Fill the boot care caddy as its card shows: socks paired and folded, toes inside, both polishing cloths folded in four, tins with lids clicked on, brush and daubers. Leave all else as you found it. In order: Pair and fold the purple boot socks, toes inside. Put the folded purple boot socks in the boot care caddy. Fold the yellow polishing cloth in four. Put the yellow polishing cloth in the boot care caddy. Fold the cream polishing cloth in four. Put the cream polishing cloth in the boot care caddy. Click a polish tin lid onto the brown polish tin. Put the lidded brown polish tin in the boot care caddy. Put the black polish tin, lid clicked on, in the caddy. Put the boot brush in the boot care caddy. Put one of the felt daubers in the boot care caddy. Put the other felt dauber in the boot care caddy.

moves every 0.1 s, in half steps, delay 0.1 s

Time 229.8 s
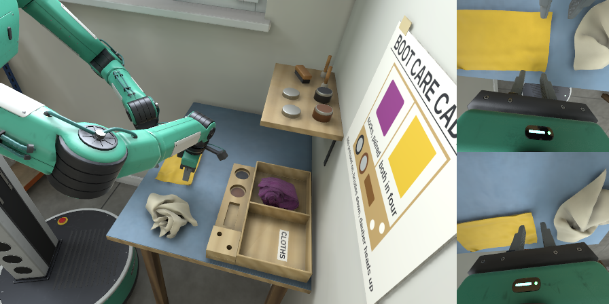C542 R477669408479598507484503401033e448580327 L450669417513599502472505404033e390616493

R494508504502506501500 L497504486
hold
R497498501
hold
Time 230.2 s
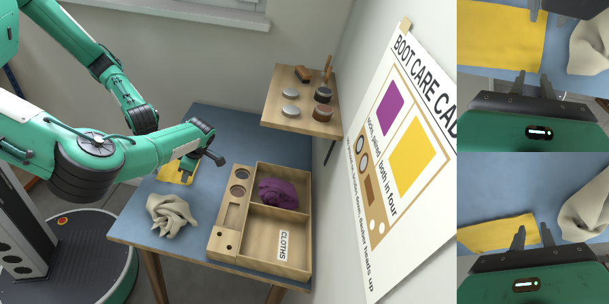C542 R476671409477597510478505403033e447582327 L450671413511599503479505402033e391617488

hold
hold
L499498502
R497498501
hold
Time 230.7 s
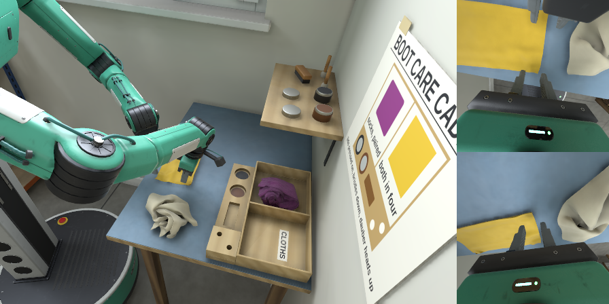C542 R476671409478597510478505403033e447582327 L450671414511599503478505403033e391617488

L497498501
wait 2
R497504503 L498506499
R497510503 L498514499
R497516503 L498518499
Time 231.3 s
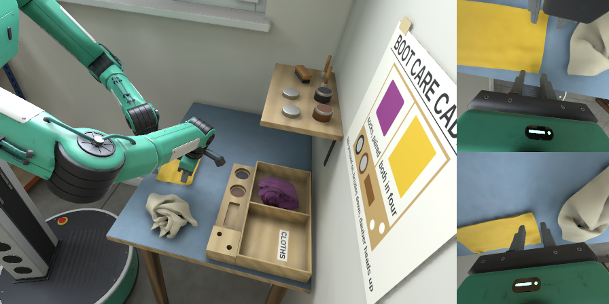C542 R475672409478597510478505403033e447582328 L450672414511599503478505403033e390617489

R497520503 L501522498
R496524505 L501524498
R496522505 L498524499
R496516505 L498518499
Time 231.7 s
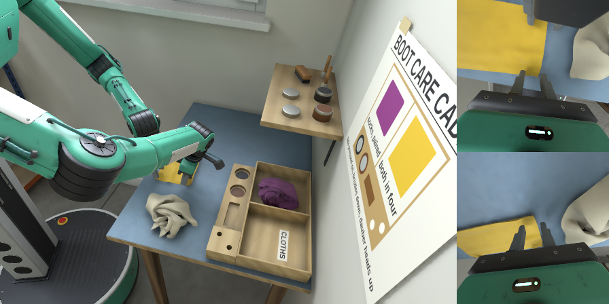C542 R475677410477597510478505403033e446584330 L451677413511599503478505403033e390618487

R497510503 L498512499
hold
R498500499
hold
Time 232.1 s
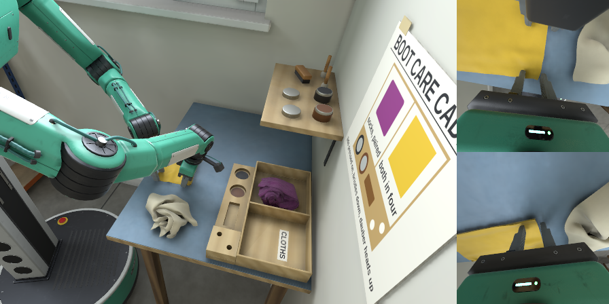C542 R475679411478597510478505403033e445586332 L451680413511599503478505403033e389619486

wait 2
R498500499 L500502500
R498502499 L500504500
R496504500 L498504499
R497504501 L497504501
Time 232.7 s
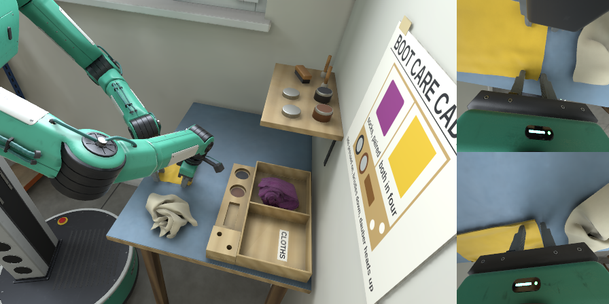C542 R475680410478597510478505403033e445586332 L451680413511599503478505403033e389619486

R498504499 L497504501
R498504499 L497504501
R498504499 L498504499
R498504499500500500497 L498504499500500500495
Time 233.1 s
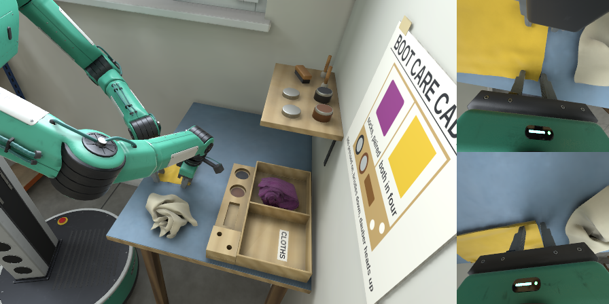C542 R475681411478597510478505403033e445587332 L451682413511599503478505403033e389619486

L498504499
hold
hold
R499504497499500502495 L500504500500500500495
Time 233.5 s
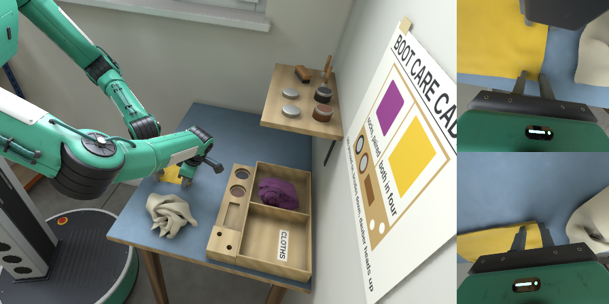C542 R475681411478597511478506403030e445587333 L451682413511599503478505403028e389619486

hold
R497504497498500499497
R497504497498500499490
R497504497498500499496 L497502501500500500495
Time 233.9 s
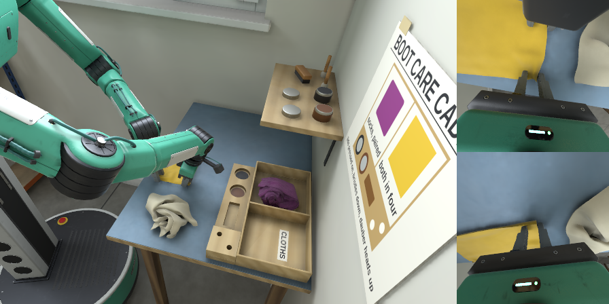C542 R475681411477597511478506403016e445587333 L451682413511599503478505403023e389619486

R499504497498500499504
R499504497500500500495 L498504499500500500495
hold
hold
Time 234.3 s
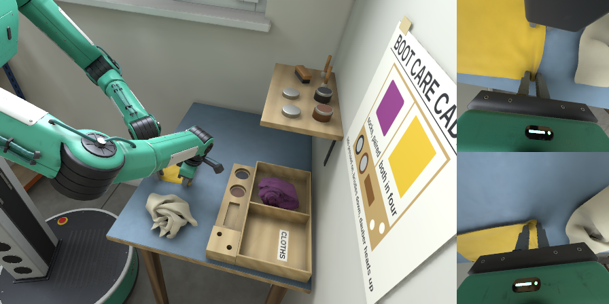C542 R475681411478597511478506403014e445587332 L451682413511599503478506403014e389619486

hold
R499504497497500501495 L498502499498500499495
hold
R499504497500500500496 L497504501500500500497
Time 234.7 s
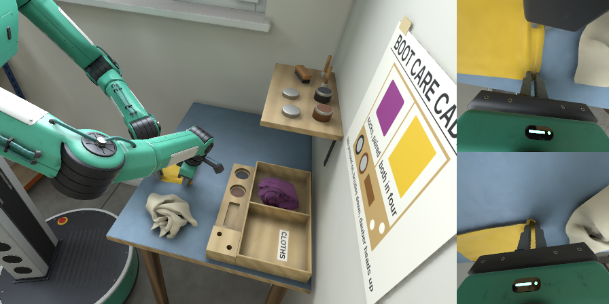C542 R475681411477597511478505403010e445587333 L451682413512599503478505403008e389619486

hold
hold
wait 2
R499502497498500499500
R499504497
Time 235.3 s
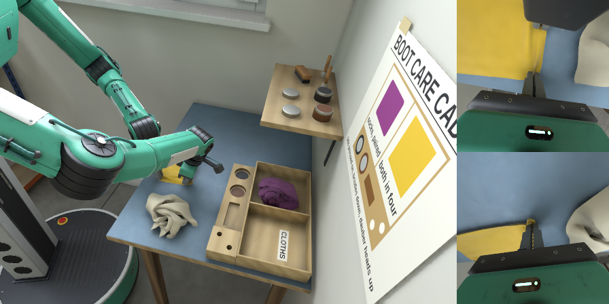C542 R475681411477597511478506403004e445587333 L451682413512599503478505403003e389619486

R499504497
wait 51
R499500497 L497500501
R499496497 L497496501
R500488500500500500495 L497488501
R500476504 L498476506
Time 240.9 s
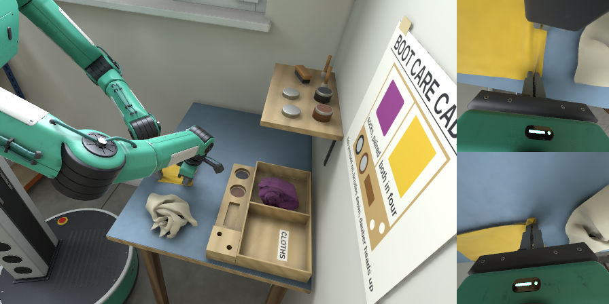C542 R475680411477597511478505403003e445587332 L451681413511599503478505403003e389619486

R500464511 L500464511
R503454516 L503454516
R505446521 L502448522
R505442526 L504444525
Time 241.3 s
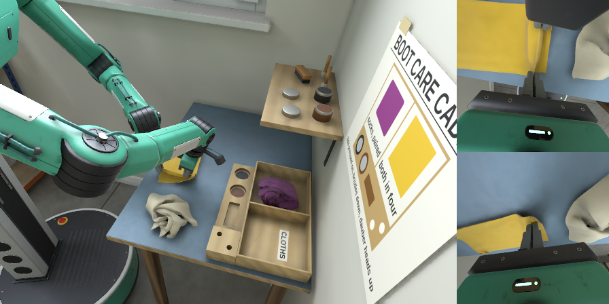C542 R476672413477597511478505403002e447583332 L451673416512599503478506403003e390618489

R505442526 L504442525
R504448523 L502448522
R502458518 L503460516
R501476509 L501476509
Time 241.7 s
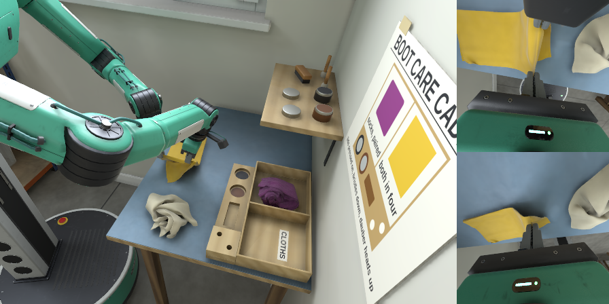C542 R477660419477597510478505403002e450578333 L452662421512599503478505403003e391615494

hold
hold
hold
hold
R503504497 L503504497500498500500
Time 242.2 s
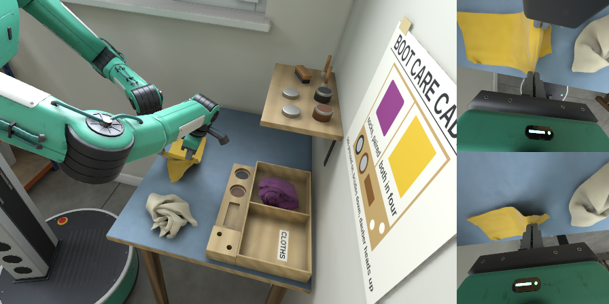C542 R477658419477597511478505403002e450577334 L453660422512599503478506403003e392615495

R508510495499498497500 L507512494
R511516493501496498500 L511516489500496500500
R514518490500494500500 L514520486500494500500
R515520488500494500500 L514520484
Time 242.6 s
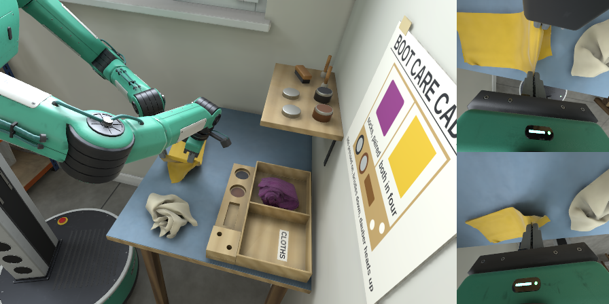C542 R479661418477597510479505402002e450578334 L455662421511599503480506402003e392615493

R513520488 L514520486500496500500
R511522487500496500500 L514522486500494500500e512498479
R512520490500494500500 L513522483500494500500e512498479
R511520489501494498500 L512522485500494500500
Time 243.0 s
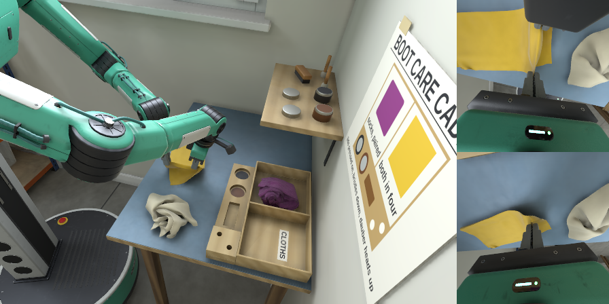C542 R483666416476597509484505401002e449579336 L459668417511599504485506401003e394615488

R511522489499494497500 L511520483498494499500
R509522486498494499500 L509520482498494499500
R507520486500494500500 L509522482501494498500
R508520484500494500500 L510520480501494498500
